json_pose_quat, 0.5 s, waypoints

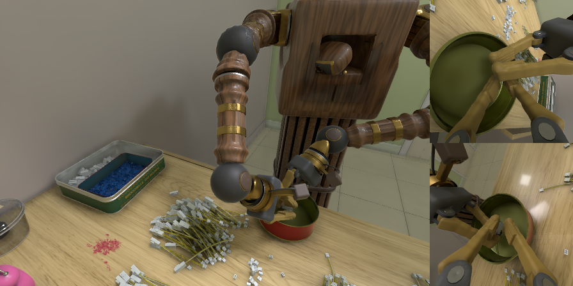R 498 -156 813, -43 62 -66, 74 -18 -65, 8. L 470 -174 801, 53 -58 -62, 31 -54 78, 6. Camera 887 -258 1204, -85 -15 -50, -17 99 -1
{"right": {"position": [0.498, -0.156, 0.813], "rotation": [0.412, -0.769, -0.489, 0.016], "gripper": 0.008}, "left": {"position": [0.470, -0.174, 0.801], "rotation": [0.398, 0.858, 0.269, 0.185], "gripper": 0.006}}

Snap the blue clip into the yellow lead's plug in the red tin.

{"right": {"rotation": [0.412, -0.769, -0.489, 0.017], "gripper": 0.000}, "left": {"position": [0.471, -0.173, 0.802], "rotation": [0.351, 0.874, 0.291, 0.165], "gripper": 0.000}}
